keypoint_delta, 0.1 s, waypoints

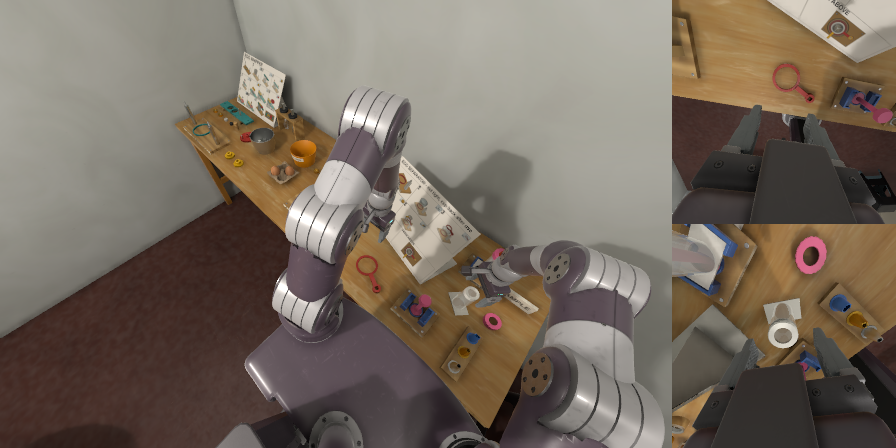R 457 787 272, 0 100 0, 4 0 -100, 80. L 122 683 435, 0 100 0, 70 0 -71, 62. Base. Camera 1734, 0 83 56, 100 0 0

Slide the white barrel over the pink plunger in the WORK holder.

R501528502 L500500500500500501500500500 B500500500
